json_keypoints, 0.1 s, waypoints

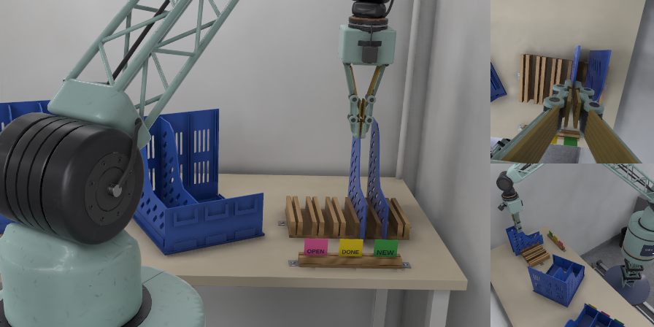R 76 -950 234, 0 0 -100, -82 -57 0, 2. Base. Camera -585 537 693, 52 -79 -33, -83 -56 3
{"arm": {"points": [76.0, -950.6, 354.4, 84.8, -944.3, 234.4, 66.9, -956.7, 234.4]}, "base": [0.0, 0.0, 0.000]}

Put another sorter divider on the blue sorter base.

{"arm": {"points": [76.0, -950.3, 394.4, 84.1, -944.8, 274.4, 67.6, -956.2, 274.4]}, "base": [0.0, 0.3, 0.000]}
